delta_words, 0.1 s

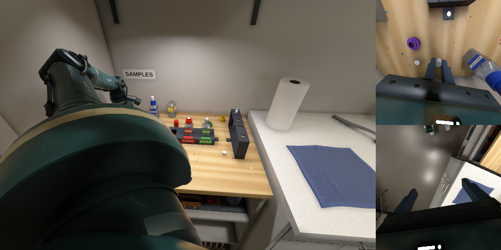R 378 178 4, 0 100 0, -50 0 87, 110. L -302 488 639, 0 100 0, -34 0 -94, 14. Base. Head 60 38. Camera 1418, 0 61 79, 100 0 0

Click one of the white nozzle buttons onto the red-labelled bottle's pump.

R right 0 L right 23 up 40 near 4 ccw 5 close 14 B500500500
